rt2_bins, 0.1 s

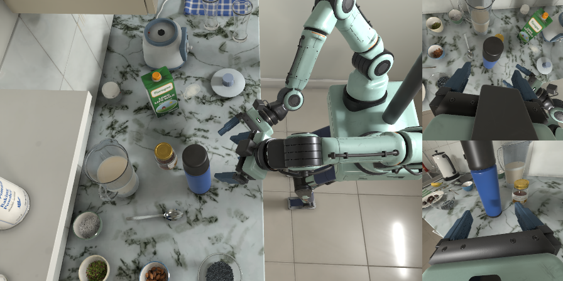R 434 177 142, 77 56 -31, 59 -81 0, 94. L 445 294 326, 60 -22 -77, -34 -94 0, 94. Camera 459 589 1092, 4 -41 -91, -100 -4 -2

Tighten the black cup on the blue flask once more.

1 128 128 128 128 128 128 0 128 128 128 128 128 128 0
